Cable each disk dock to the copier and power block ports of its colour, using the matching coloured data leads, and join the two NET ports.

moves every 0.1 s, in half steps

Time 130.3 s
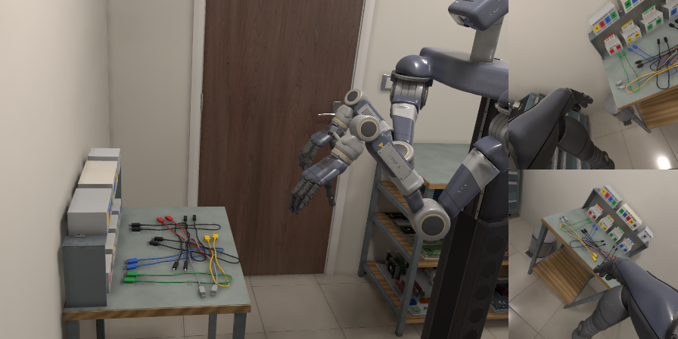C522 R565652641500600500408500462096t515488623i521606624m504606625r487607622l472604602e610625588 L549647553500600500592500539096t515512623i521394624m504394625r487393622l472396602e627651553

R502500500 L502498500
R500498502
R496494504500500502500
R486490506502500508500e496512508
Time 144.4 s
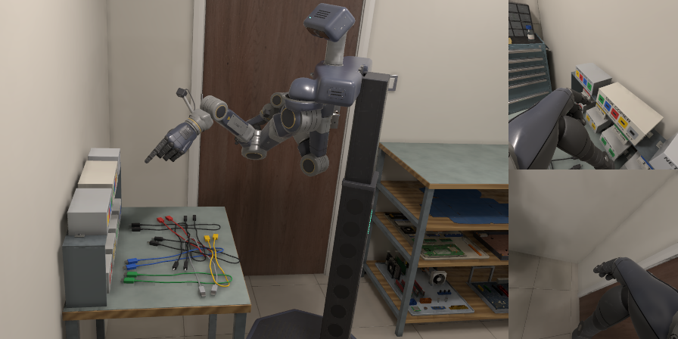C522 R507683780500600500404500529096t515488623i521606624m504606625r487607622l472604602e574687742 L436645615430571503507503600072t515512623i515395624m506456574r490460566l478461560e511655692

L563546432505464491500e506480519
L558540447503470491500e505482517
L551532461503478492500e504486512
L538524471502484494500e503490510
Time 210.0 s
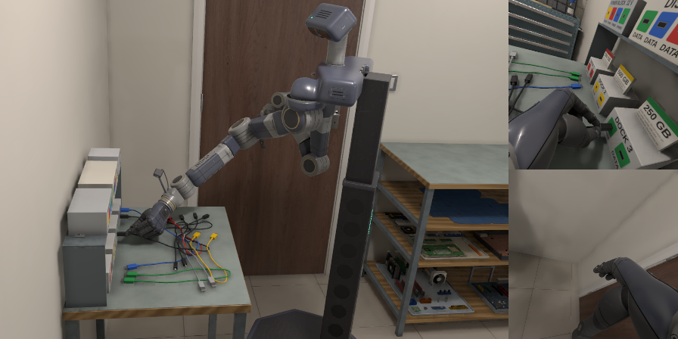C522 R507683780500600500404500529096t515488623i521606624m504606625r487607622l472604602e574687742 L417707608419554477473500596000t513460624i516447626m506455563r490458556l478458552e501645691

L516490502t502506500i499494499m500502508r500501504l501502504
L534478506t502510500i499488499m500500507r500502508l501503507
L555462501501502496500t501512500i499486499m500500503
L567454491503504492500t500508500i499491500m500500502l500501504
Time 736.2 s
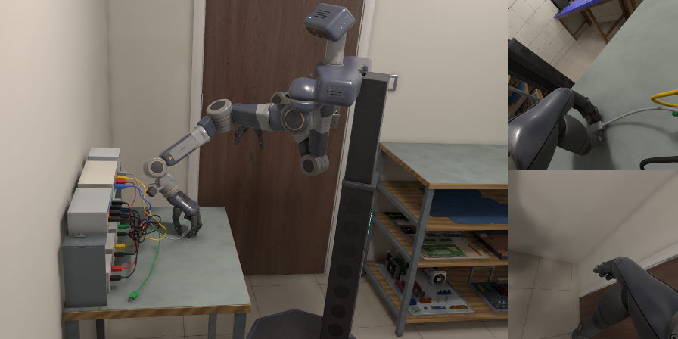C522 R506683780500600500404500529096t515488623i521606624m504606625r487607622l472604602e574687742 L459713625500600500401500517019t515471624i524438625m507436625r490457556l478458551e481626678

Lt500505500i500494500m500498500r500501504l500502504
Li500496500r500503504l501502504
Lr500503504l500501504
L503500499t500500501r500501506l501501505e504512501
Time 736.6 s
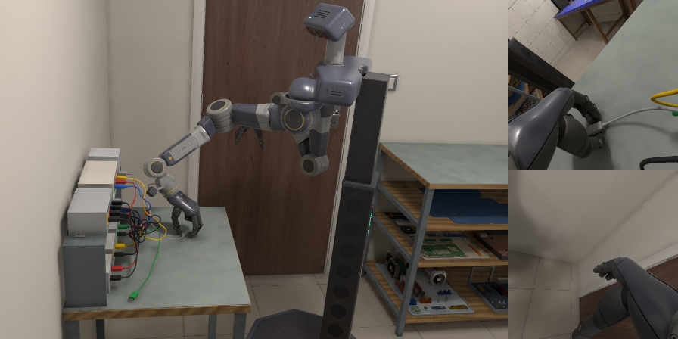C522 R506683780500600500404500529096t515488623i521606624m504606625r487607622l472604602e574687742 L459713625500600500401500517026t515475624i524432625m507435625r490460562l478461556e481626678

Lt500491499i499504500m499504499r500500503l500500502e509530503
Lt501483496i499508498m499507497r500499499l501499498e517540506
L503500499500498500500t502480494i499510498m499508497r500500497e518544504
L503496499t500505501i501499500m500496501r500500502l500500502e516534504
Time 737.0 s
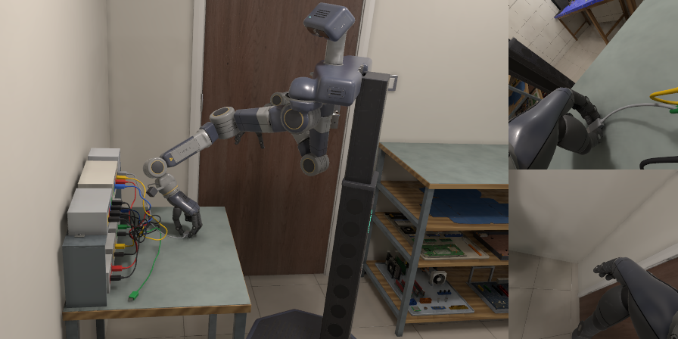C522 R506683780500600500404500529096t515488623i521606624m504606625r487607622l472604602e575686742 L459713625500600500401500517012t516465622i523437624m506438624r490460564l479461557e485634679

L502486501t499510503i501496502m500495502r500500502l500500502e506512502
L502474501t498511503m501494502r500500502
L503462499t499505501m500498501r500500501l500500501
L503458499t500500499
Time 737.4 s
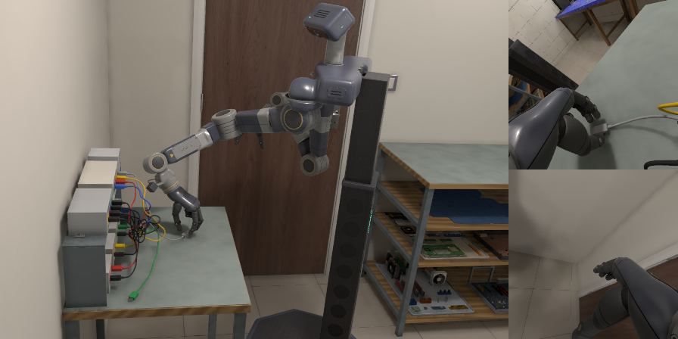C522 R506683780500600500404500529096t515488623i521606624m504606625r487607622l472604602e575686742 L459709625500600500401500516025t515474625i524433626m506433626r490460565l479461559e486634681

L502464501t500498499i500501499
L501474498500508500500
L501486498500524500500
L503496499500540500500e524506528
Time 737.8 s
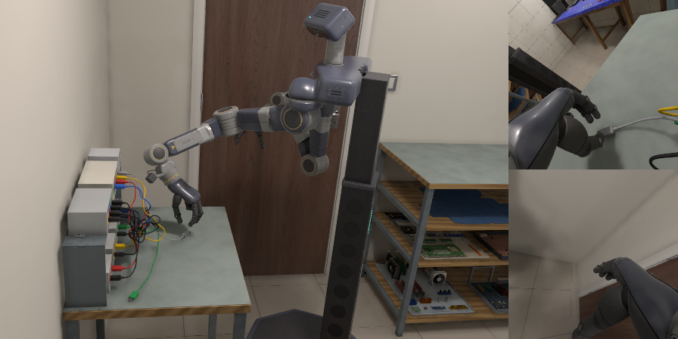C522 R506683780500600500404500529096t515488623i521606624m504606625r487607622l472604602e575686742 L459702625500600500403500525023t515472624i524434625m506433626r490460566l478461560e487632684

L502500501500550500500
L502500501500556500500
L503500499500564500500e549516541
L503498499499568502500
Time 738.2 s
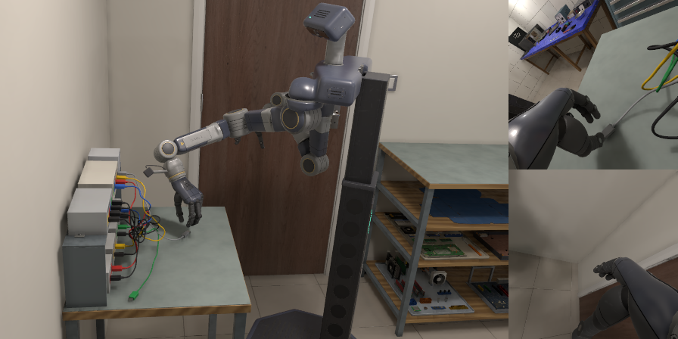C522 R506683780500600500404500529096t515488623i521606624m504606625r487607622l472604602e575686742 L459702625500600500423500563023t515472624i524434625m506433626r490460566l478461560e496635692

L502500501499572502500
L502500501500576500500e565518539
L503498499500580500500
L503498499500582500500e565512531
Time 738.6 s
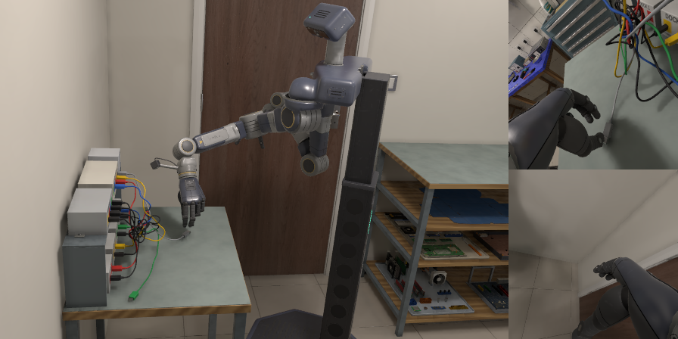C522 R507683780500600500404500529096t515488623i521606624m504606625r487607622l472604602e574686742 L459702625499600501471499596023t515472624i524434625m506433626r490460566l478461560e511639701

L503500499500584500500
L502502501500586500500
L503500499498584499500e547522507
L503500497498582499500e550560484
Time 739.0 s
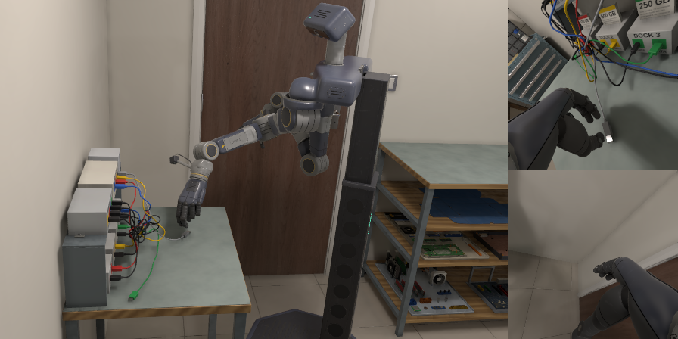C522 R507683780500600500404500529096t515488623i521606624m504606625r487607622l472604602e574686742 L459702625500600501534499594023t515472624i524434625m506433626r490460566l478461560e523642705

L501500496500582500500e548582467
L498498499501582503500
L500498500501580503500
L500500500500578500500
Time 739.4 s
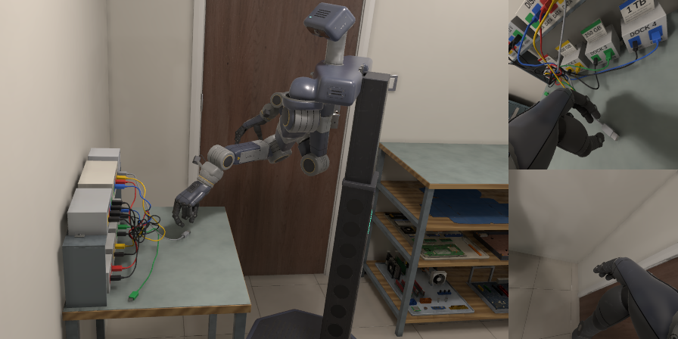C522 R507683780500600500404500529096t515488623i521606624m504606625r487607622l472604602e575686742 L459702625499600500582501557023t515472624i524434625m506433626r490460566l478461560e532661695

L499502502500576500500
L502502501503570499500
L504502501503564499500
L504502501503558499500e486538433
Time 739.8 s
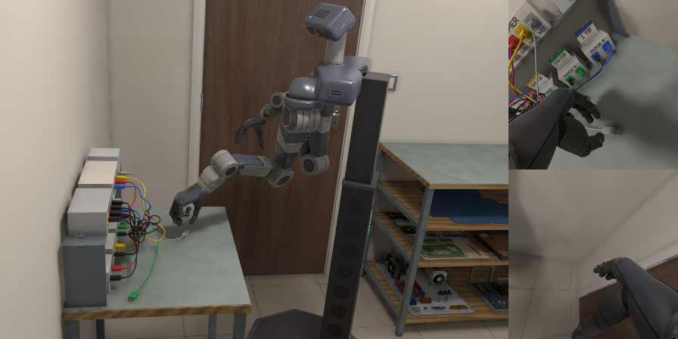C522 R506683780500600500404500529096t515488623i521606624m504606625r487607622l472604602e575686742 L459702625500600499600501506023t515472624i524434625m506433626r490460566l478461560e533675678

L502502501503550499500
L503502499502538501500
L504500500502520501500
hold
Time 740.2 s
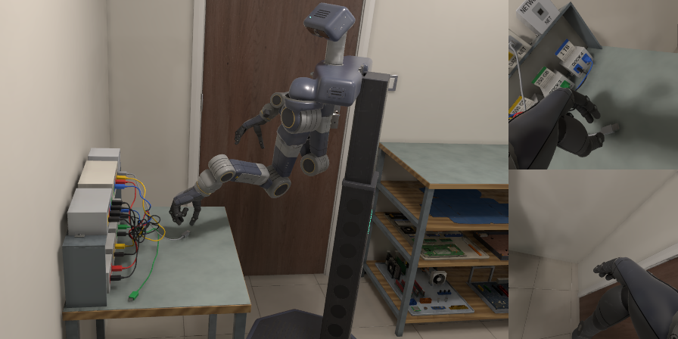C522 R506683780500600500404500529096t515488623i521606624m504606625r487607622l472604602e575686742 L459702625500600500598500478023t515472624i524434625m506433626r490460566l478461560e530679668

L502500501
hold
L501504498500502500500m500502499
L499518497503512499500t501494499i499502500m500504499r500500499l501500499
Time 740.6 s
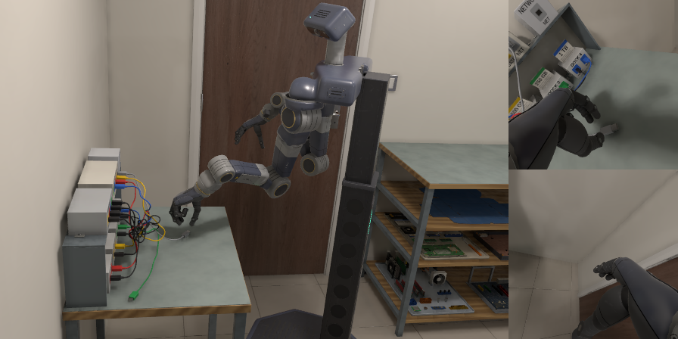C522 R506683780500600500404500529096t515488623i521606624m504606625r487607622l472604602e575686742 L459703625500600500597500475023t515472624i524434625m506434625r490460566l478461560e530679668

L500530496503520499500t501500500i500499500m500501499r499500500l501500500
L500538496503520499500t501493499i499503500m500504499r500500499l500500499
L499538497503516499500t500502501i500500501m500499501r500500501l500500501
L501530498503508499500m500499501
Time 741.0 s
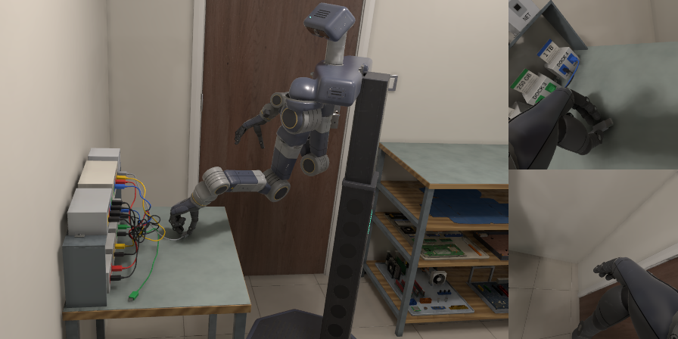C522 R506683780500600500404500529096t515488623i521606624m504606625r487607622l472604602e575686742 L458710624501600502593500463016t516468624i523436625m506437625r490460565l479461559e530681663

L503520499i500499500e502500501
L503510499e500500504
hold
hold
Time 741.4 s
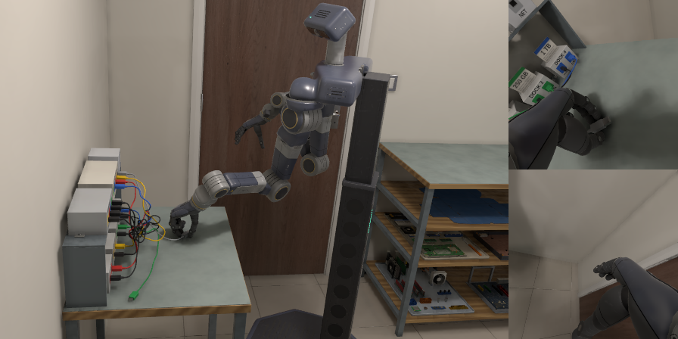C522 R507683780500600500404500529096t515488623i521606624m504606625r487607622l472604602e574686742 L458713624501600503593500462020t515471624i523435625m506436625r490460566l479461560e530681663

L501500498t500498500i500501500m500501500
L500500496t500495500i500505500m500505500
hold
Lt499495500i500505500m500505500
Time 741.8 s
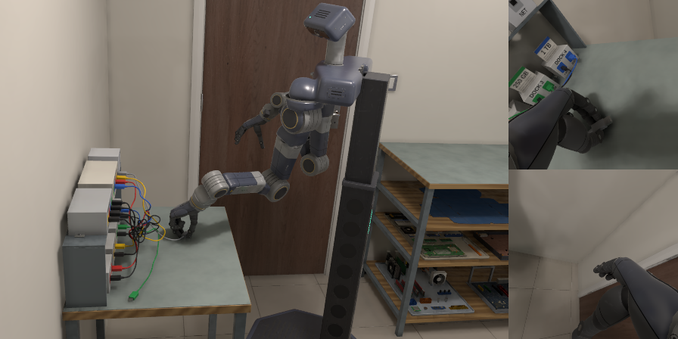C522 R506683780500600500404500529096t515488623i521606624m504606625r487607622l472604602e574686742 L458713624502600503593500462014t516468625i523439625m506439625r490460566l479461560e529681663

Lt499494500i500505500m500505500
Lt499499500i500503500m501500500
Lt500494498i500502499m500502499r500500499l500500499
Lt500490496i499503498m500503498r500500497l500500497
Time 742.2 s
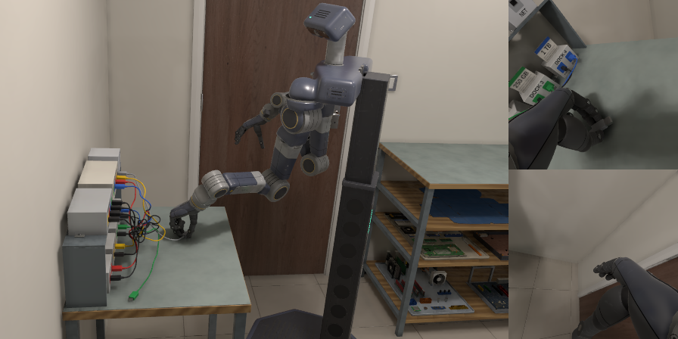C522 R506683780500600500404500529096t515488623i521606624m504606625r487607622l472604602e574686742 L458713624502600503593500462012t516468625i524441626m506440625r490460566l479461560e529681663

Lt501486495i499505498m499505497l501500497
L503498499t501483494i499508497m499508496r500500497
L503494499t503476491i498512496m499512495r500500497l501499497
L501490498499498502500t502476490i498513495r500500497
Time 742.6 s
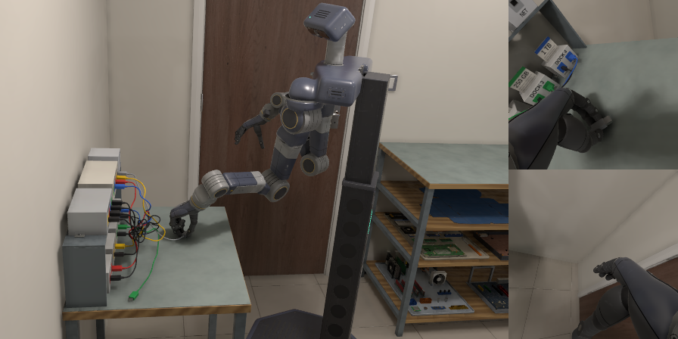C522 R506683780500600500404500529096t515488623i521606624m504606625r487607622l472604602e574686742 L458712624502600503593500463009t516465624i524441625m506441625r490460562l479460556e529681663

L499486497499490502500r500500497
L501482498500480500500r500500497l500500498
L501480498500470500500m500512494l500500498
L501476498500464500500t503476490r500499497l500500498e502486535
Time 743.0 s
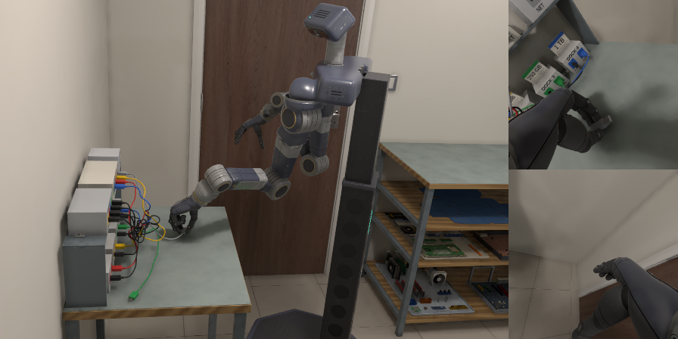C522 R506683780500600500404500529096t515488623i521606624m504606625r487607622l472604602e574686742 L458708623501600503598500480009t515465624i524441625m506441625r490460559l479460553e530680666

L500472500500464500500
L497470501498464499500l500499498
L495466502498464499500
L494464504500464500500r499499499
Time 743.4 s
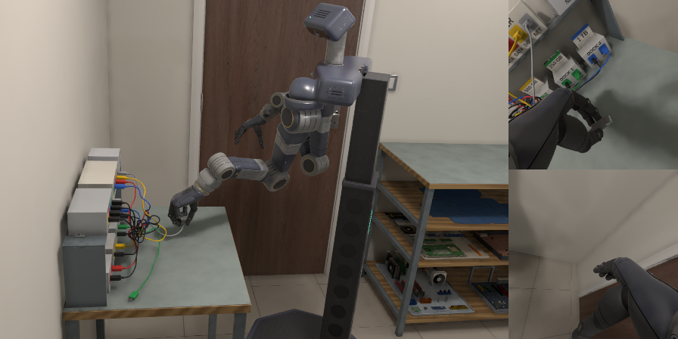C522 R506683780500600500404500529096t515488623i521606624m504606625r487607622l472604602e574686742 L456701624500600503600500508009t516465624i524441625m507441625r490459557l478459551e529676675

L493462508500464500500
L491462512498464499500
L489464513497464501500r500498499l500499500e489464547
L487464512499464502500e489460547
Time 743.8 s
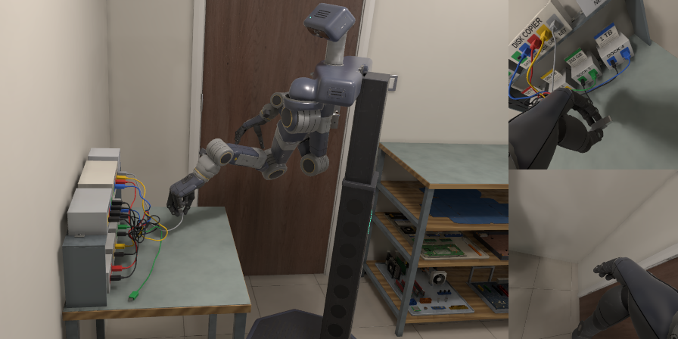C522 R506683780500600500404500529096t515488623i521606624m504606625r487607622l472604602e574686742 L454694626499600502595500532009t516465624i524441625m507441625r490458556l478459551e528669685

L487464512500464500500
L486466514498464499500
L486466514498464499500
L486468514500464500500
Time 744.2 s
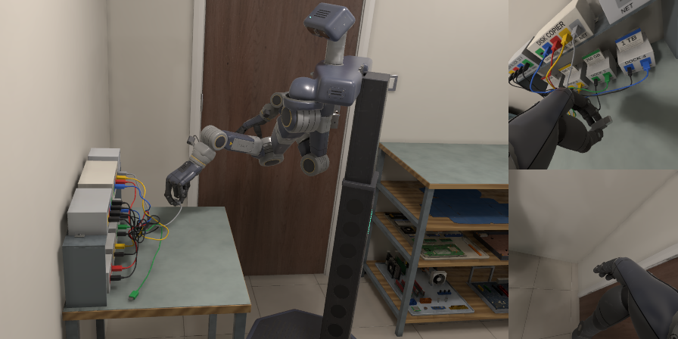C522 R506683780500600500404500529096t515488623i521606624m504606625r487607622l472604602e575686742 L450686629499600501580500560009t516465624i524441625m507441625r490457556l478458551e525661693

L484470515500464500500
L481470516498464499500
L481470516498462499500
L482470515499462502500
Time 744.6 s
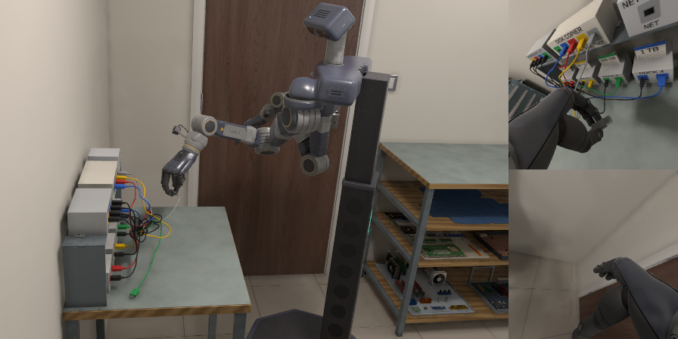C522 R506683780500600500404500529096t515488623i521606624m504606625r487607622l472604602e575686742 L446679634498600500560501580009t516465624i524441625m507441625r490457556l478458551e522653699

L482472515499464502500
L479472516500464500500
L479472518500464500500
L479474518499462502500
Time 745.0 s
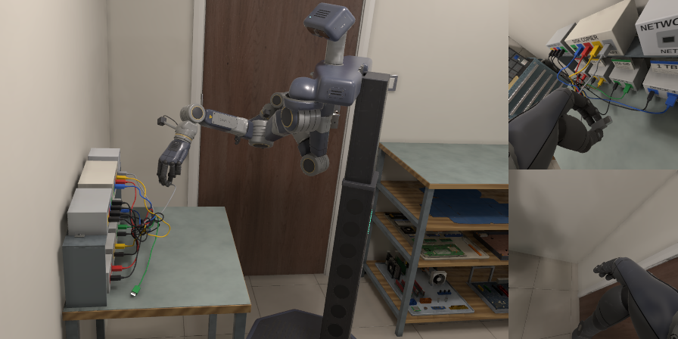C522 R506683780500600500404500529096t515488623i521606624m504606625r487607622l472604602e575686742 L441673638498600499535502594009t516465624i524441625m507441625r490457556l478458551e517647700

L477476517499462502500
L477476515500464500500e462468499
L479476516500464500500e463466497
L482480515499464502500e464470493
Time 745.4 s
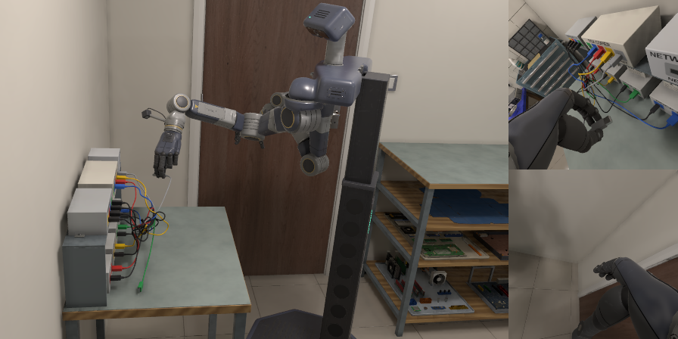C522 R506683780500600500404500529096t515488623i521606624m504606625r487607622l472604602e574686742 L435668641498600497507503600009t516465624i524441625m507441625r490457556l478458551e509640700

L484482513499464502500
L487484512500464500500
L490486509500466500500
L491488507502472501500t504476491
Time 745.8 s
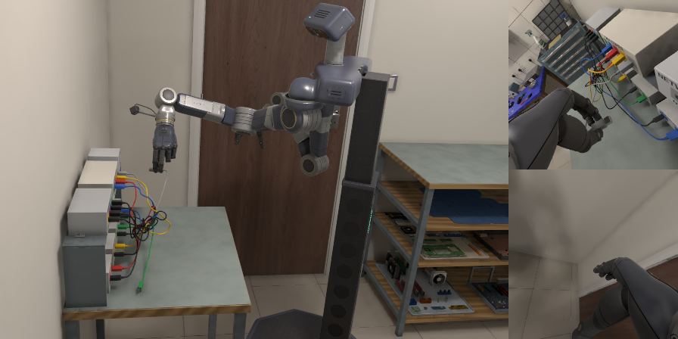C522 R506683780500600500404500529096t515488623i521606624m504606625r487607622l472604602e574686742 L432665644498600496481503598009t516465624i524441625m507441625r490457556l478458551e502635697

L493490506502484501500
L497494503
L499496502
hold
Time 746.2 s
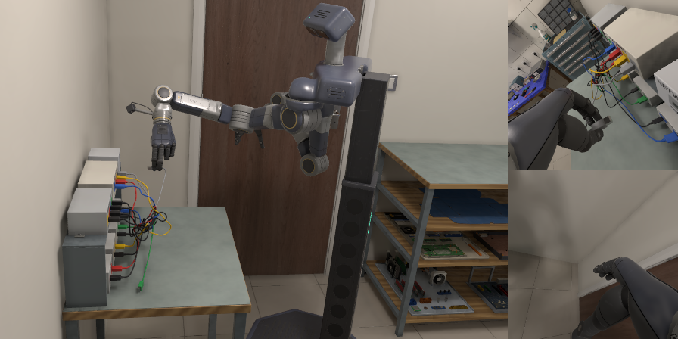C522 R506683780500600500404500529096t515488623i521606624m504606625r487607622l472604602e574686742 L431664645498600497476503597009t516465624i524441625m507441625r490457556l478458551e499633696

hold
hold
L495496507
L489494513500502500500t504475490i497513495m498513494
L484494515
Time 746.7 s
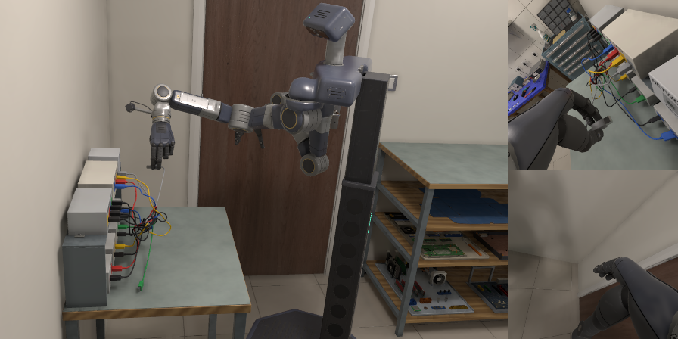C522 R506683780500600500404500529096t515488623i521606624m504606625r487607622l472604602e574686742 L430663646498600497477503597009t516465624i524441625m507441625r490457556l478458551e498632696

L483492517499502502500
L483492517
L483492517
L486492516500502500500
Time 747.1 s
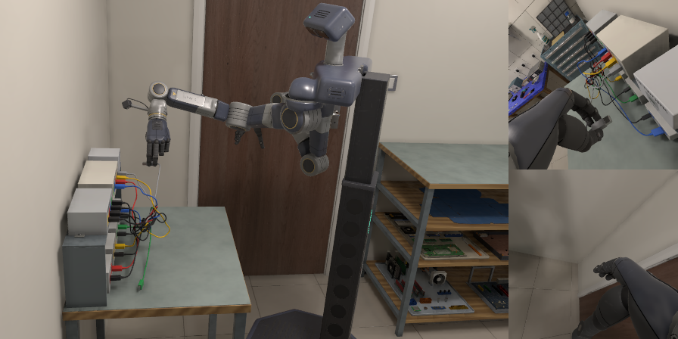C522 R506683780500600500404500529096t515488623i521606624m504606625r487607622l472604602e574686742 L426662650497600496478503598009t516465624i523441625m505441625r490457556l478458551e496630694

L489494513
L493496506
L499498502
hold
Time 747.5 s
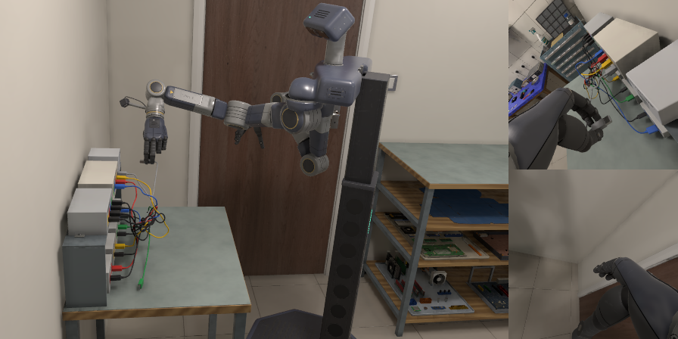C522 R506683780500600500404500529096t515488623i521606624m504606625r487607622l472604602e575686742 L423661652497600496479503598009t516465624i523441625m505441625r490457556l478458551e495629694

hold
L486498497502500501500e486486491
L469498493502502501500e472478479
L457498489e463478467
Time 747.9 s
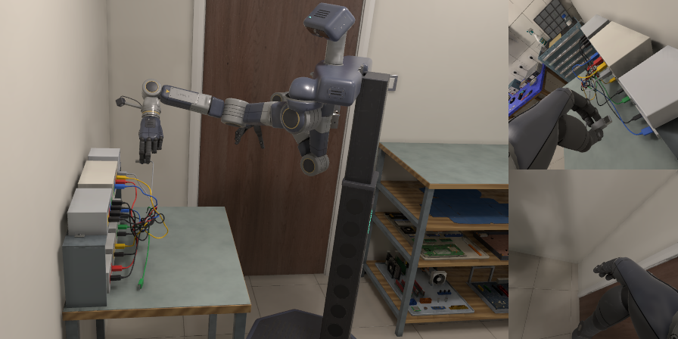C522 R507683780500600500404500529096t515488623i521606624m504606625r487607622l472604602e575686742 L418661651497600497480503598009t516465624i523441625m505441625r490457556l478458551e492626692

L454500487e459478460
L462500488
L473500492
L488498498
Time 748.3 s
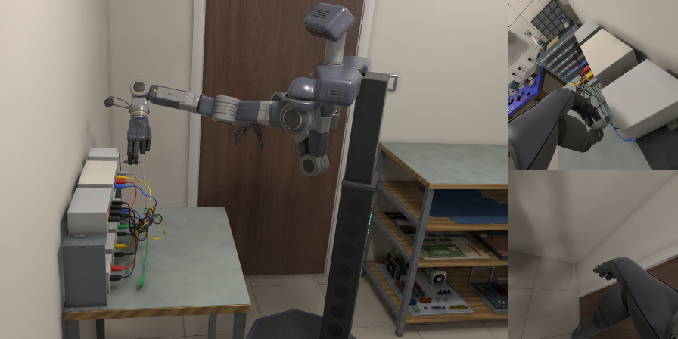C522 R506683780500600500404500529096t515488623i521606624m504606625r487607622l472604602e575686742 L410661649497600497480503598009t516465624i523441625m505441625r490457556l478458551e485623684

hold
hold
L503498499
L501498498500502500500
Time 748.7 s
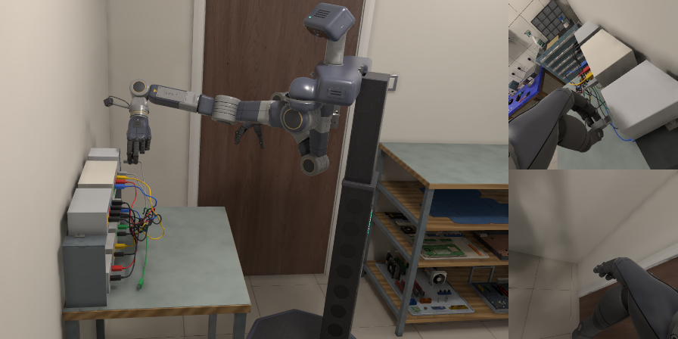C522 R507683780500600500404500529096t515488623i521606624m504606625r487607622l472604602e575686742 L410661649497600497480503598009t516465624i523441625m505441625r490457556l478458551e484622684

L495498496
L489500496500502500500t503475490
L489498496
L492498497
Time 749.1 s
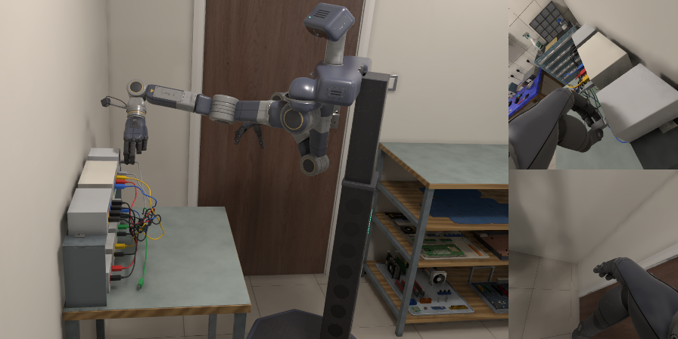C522 R506683780500600500404500529096t515488623i521606624m504606625r487607622l472604602e575686742 L407661648497600497482503598009t516465624i523441625m505441625r490457556l478458551e483621681

L495498496
L496498499
L498498499
L498500499
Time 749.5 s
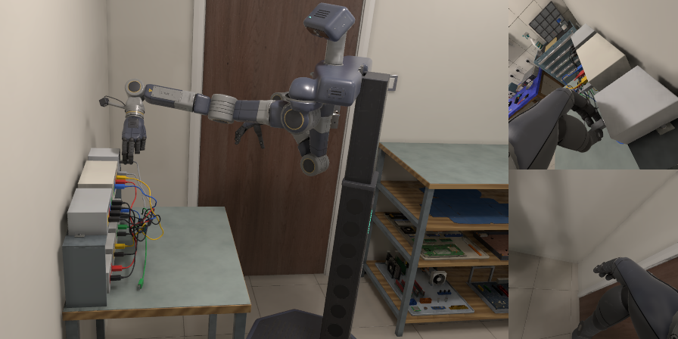C522 R507683780500600500404500529096t515488623i521606624m504606625r487607622l472604602e575686742 L406661648497600497481503598009t515465624i523441625m505441625r490457556l478458551e481620679

L496500500
L496500500
L496500499
hold
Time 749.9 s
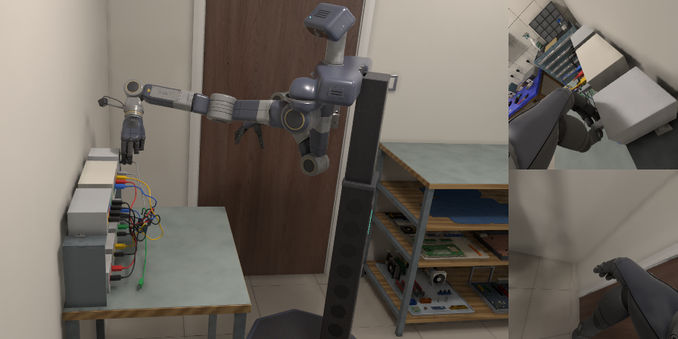C522 R507683780500600500404500529096t515488623i521606624m504606625r487607622l472604602e575686742 L406661648497600497481503598009t515465624i523441625m505441625r490457556l478458551e480620678

hold
hold
L499500502499502504500t505465483i497519492m500518490
L497500501498500506500t506462480i497521491m500520489
L493502502499496502500t506461479i497522490m500521488
